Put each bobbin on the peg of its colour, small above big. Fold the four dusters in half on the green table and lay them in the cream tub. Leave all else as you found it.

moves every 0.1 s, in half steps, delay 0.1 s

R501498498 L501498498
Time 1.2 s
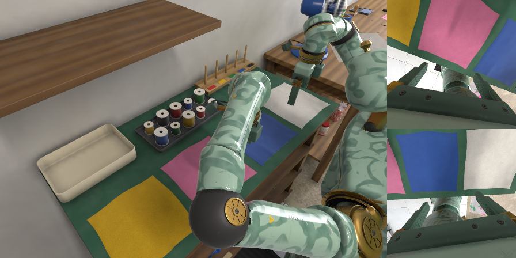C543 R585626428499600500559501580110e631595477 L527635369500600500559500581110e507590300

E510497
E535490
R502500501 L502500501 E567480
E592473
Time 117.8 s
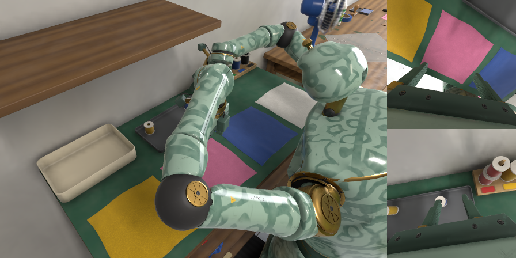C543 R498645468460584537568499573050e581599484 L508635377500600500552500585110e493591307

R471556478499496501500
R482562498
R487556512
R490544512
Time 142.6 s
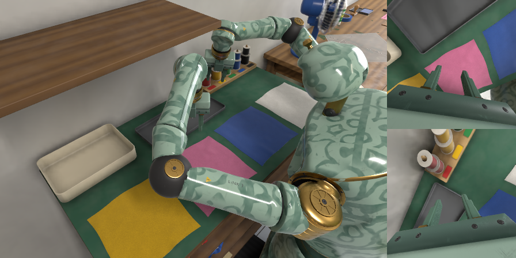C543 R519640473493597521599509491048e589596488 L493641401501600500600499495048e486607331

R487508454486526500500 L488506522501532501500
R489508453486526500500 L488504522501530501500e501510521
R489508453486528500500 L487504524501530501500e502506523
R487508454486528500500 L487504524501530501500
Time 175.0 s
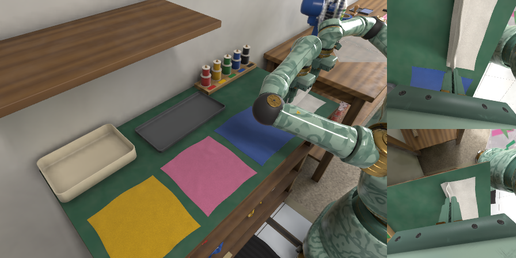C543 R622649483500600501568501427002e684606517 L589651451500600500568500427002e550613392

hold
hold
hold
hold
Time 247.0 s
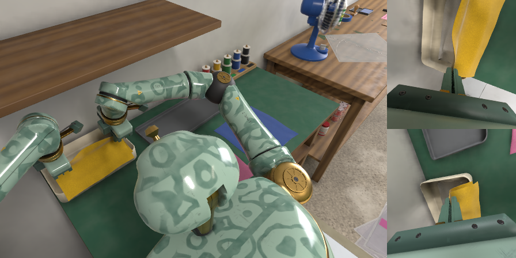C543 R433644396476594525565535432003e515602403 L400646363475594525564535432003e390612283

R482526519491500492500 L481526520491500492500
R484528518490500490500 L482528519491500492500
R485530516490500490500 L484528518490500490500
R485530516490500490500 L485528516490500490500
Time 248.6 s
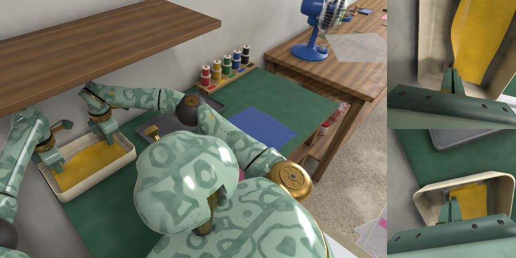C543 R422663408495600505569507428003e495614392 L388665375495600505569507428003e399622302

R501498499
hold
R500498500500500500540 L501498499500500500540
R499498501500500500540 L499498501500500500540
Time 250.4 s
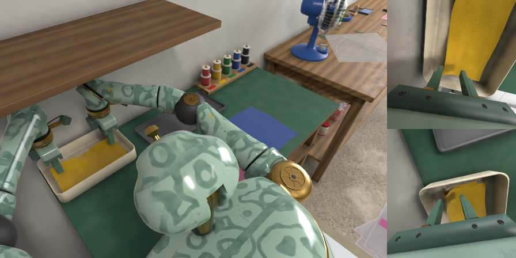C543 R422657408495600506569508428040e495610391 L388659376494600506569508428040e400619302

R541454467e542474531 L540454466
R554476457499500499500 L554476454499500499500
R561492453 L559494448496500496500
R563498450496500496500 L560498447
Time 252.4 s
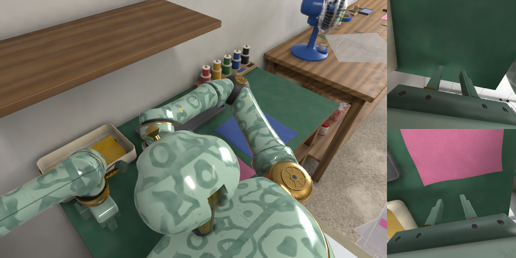C543 R477654362500600501569501428040e528610411 L442656329499600501568501427040e391605278

L508500494
R503500497
hold
L501500499
B500499500
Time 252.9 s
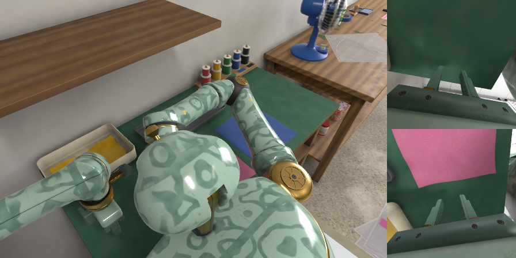C543 R479654360500600500569500428040e528610411 L444656327500600500568500427040e391604278

B500493500
B499482500
B498469501
B498457501
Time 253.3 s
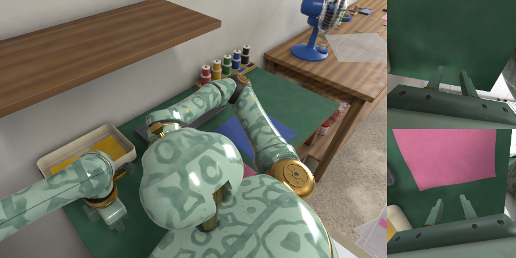C543 R482654363501600500569500428040e530610413 L447656330500600500568500427040e393605280

B498447501
B498440501
B497436502
B497436502
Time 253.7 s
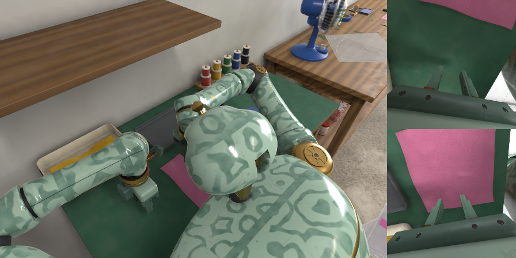C543 R499654378501600500569500428040e545610426 L464656345500600500569500427040e409605293

B497439501
B498445501
B498454501
B498464501
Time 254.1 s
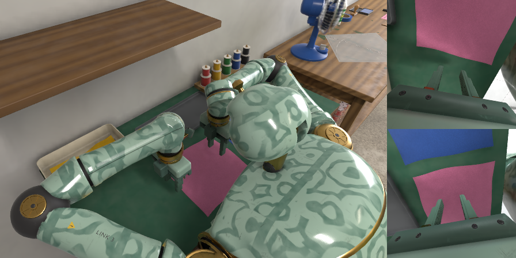C543 R517654394500600500570500428040e564610443 L483656361500600500569500428040e428604309

B499477500
B500489500
hold
hold
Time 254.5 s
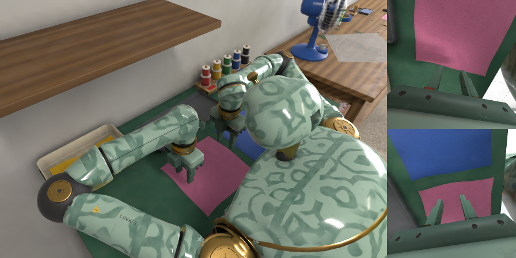C543 R524654399500600500570500428040e572610450 L489656366500600500569500428040e436604316

hold
hold
hold
hold
R501502499 L501502499
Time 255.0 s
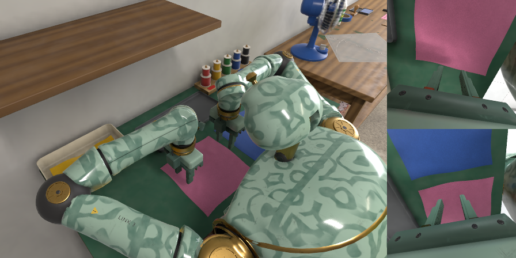C543 R523654399500600500570500428040e572610450 L489656366500600500569500428040e436604316

R504506498 L503506500
R507512496 L504512498
R510518495 L507518498
R511524494 L508524497
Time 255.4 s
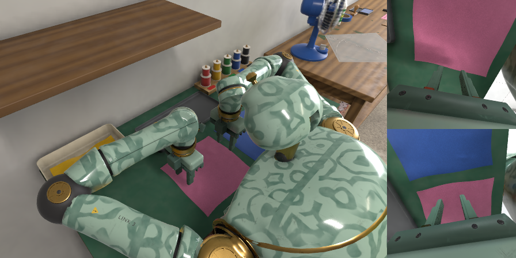C543 R524656398500600500570500428040e572611450 L489658366500600500569500428040e436605317

R513528495499502501500 L508528497
R513530495 L507528498
R510530495 L506528500
R507528496 L504524498
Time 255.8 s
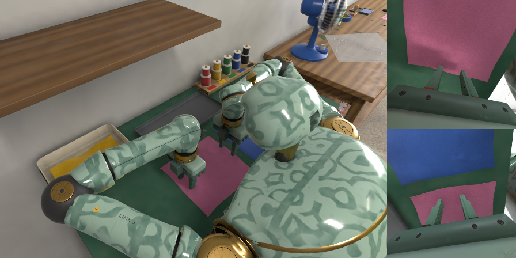C543 R526662398500600500569500428040e573615451 L491664366500600500569500428040e436609319

R503524497 L503522497
R501516499 L501516499
R501510499 L500510500
hold
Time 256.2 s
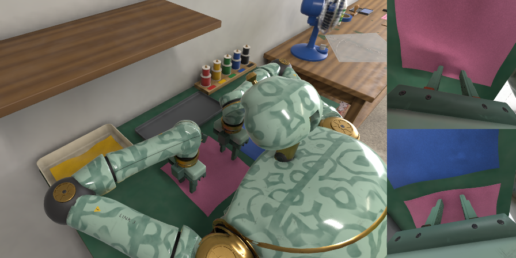C543 R527667397500600500569500428040e573619452 L491668365500600500569500428040e435612320

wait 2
R500500500 L501500499
R500502500 L501502499
R501504499 L501504499
R501504499 L500504500
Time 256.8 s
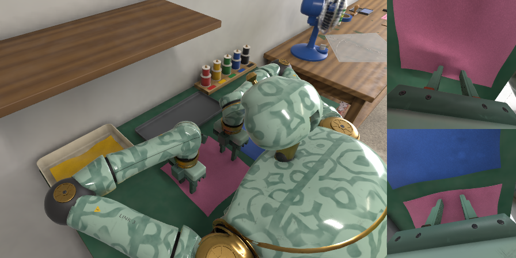C543 R527668397500600500569500428040e573619452 L491669365500600500569500428040e435613320

R501504499 L500504500
R501506499 L500506500
hold
L500504500
hold
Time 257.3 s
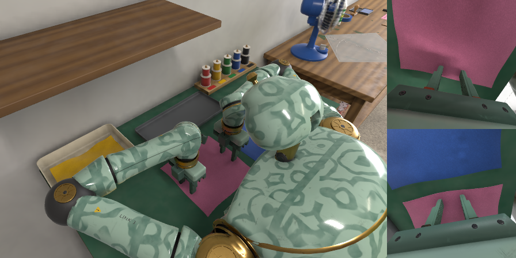C543 R527668397500600500569500428040e573619452 L491669365500600500569500428040e435613320

hold
R501504499499500499497 L500504500500500500497
hold
L500504500501500499497
R501504499500500500497
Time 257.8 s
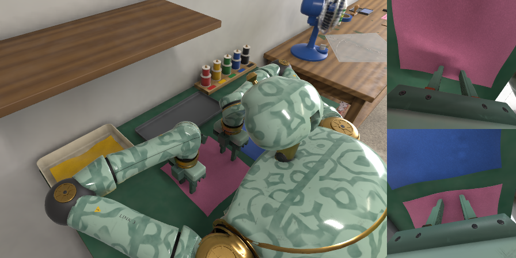C543 R527668397500600500569500428038e573619452 L491669365500600499569500428036e435613320

L500502500501500501497
R503504500500500500497 L500504500
L500504500500500500497
R500504500499500499497
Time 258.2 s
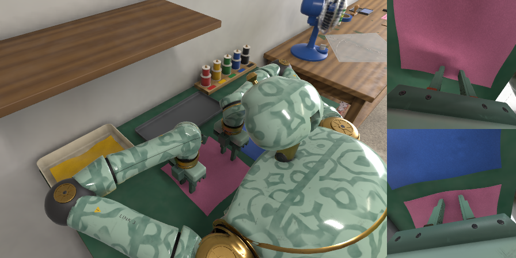C543 R527668397499600500569501428033e573619452 L491669365500600500569500428032e435613320

L499504501500500500497
R500504500500500500497
L500504500500500500497
R501504499500500500497
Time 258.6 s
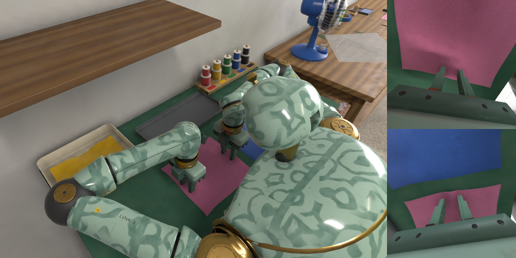C543 R527668397500600500569500428029e573619452 L491669365500600500569500428027e435613320

L500504500500500500497
R501504499499500499497
L500504500501500501497
R501504499500500500497
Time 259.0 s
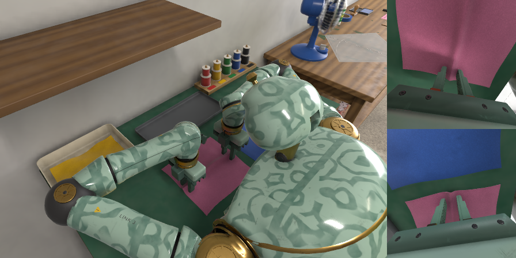C543 R527668397500600500569500428025e573619452 L491669365500600500569500428023e435613320

L500504500500500500497
R501504499500500500497
L499504501500500500497
R500504500499500499497
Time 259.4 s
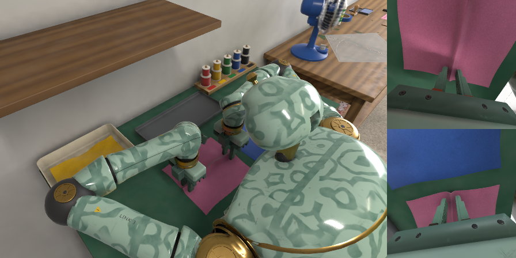C543 R527668397500600500569500428020e573619452 L491669365500600500569500428019e435613320

L500504500500500500497
R501504501500500500497
L500504500500500500497
R501504499500500500497
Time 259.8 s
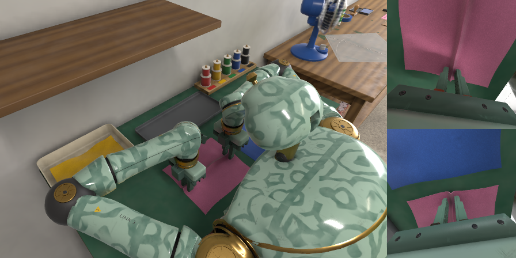C543 R527668397500600500569500428016e573619452 L491669365500600500569500428014e435613320

L500504500500502500497
R500504500500500500497
L499504499500500500497
R500506500500500500497
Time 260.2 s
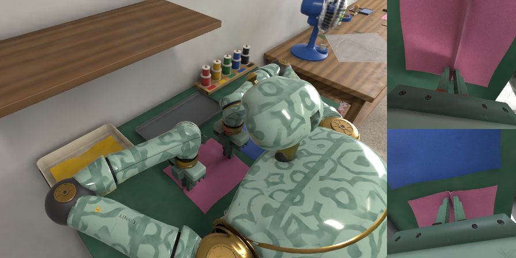C543 R527668397500600500569500428012e573619452 L491669365500600500569500427009e435613320

L500504500500500500497
R500504500499500499497
L500506500500500500497
hold
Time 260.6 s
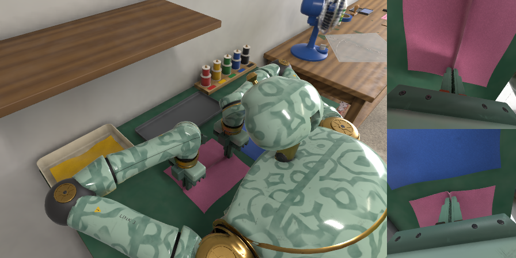C543 R527668397500600500569500428003e573619452 L491669365500600500569500427003e435613320

L501504499
hold
hold
L500504500500500500507
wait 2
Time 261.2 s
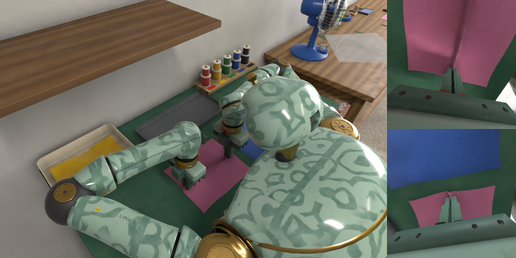C543 R527668397500600500569500428003e573619452 L491669365500600500569500428003e435613320

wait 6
R500500500500500500497 L501500499500500500505
R500496500 L501496499
R500484500 L501486499
R501472499500500500505 L501474499499500499500
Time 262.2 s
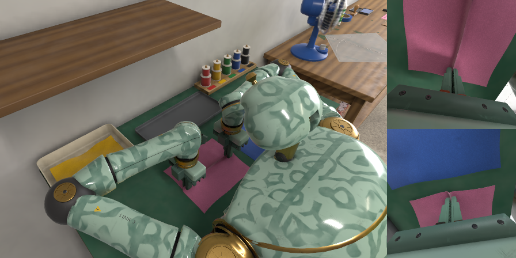C543 R527668397500600500569499428002e573619452 L491669365500600500569500427003e435613320

R501464499 L500464497
R501462499499500499500 L500462497499500499500
R501460499 L501460499499500499500
R501460499497500497500 L501460499499500499500
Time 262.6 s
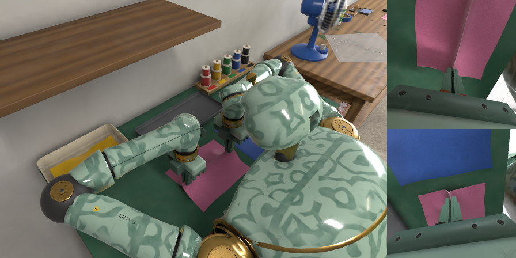C543 R527660397501600499569499428002e573615451 L491662365501600499569499427003e436608318

R501458499 L501460499499500499500
R501458499 L501460499499500499500
R501458499499500499500 L501460499499500499500
R500460500 L501460499499500499500
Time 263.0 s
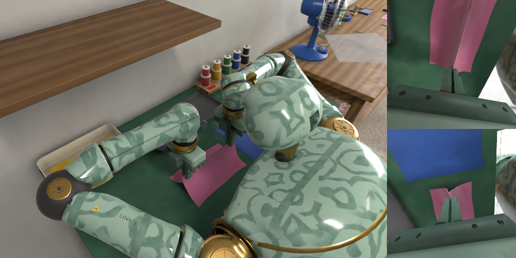C543 R527652397501600498569497428002e574610450 L491653365502600498569497428003e437602317

R500460500 L501460499
R501460499500500497500 L501460499499500499500
R501464499 L501464499
R501468499499500499500 L501470499499500499500
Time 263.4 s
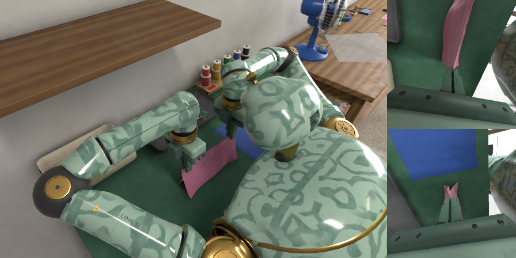C543 R527643397503600497569496428002e574605449 L492645365503600497569496428003e439597315

R501478499 L501478499
R500486500 L501486499
R500494500 L501492499
hold
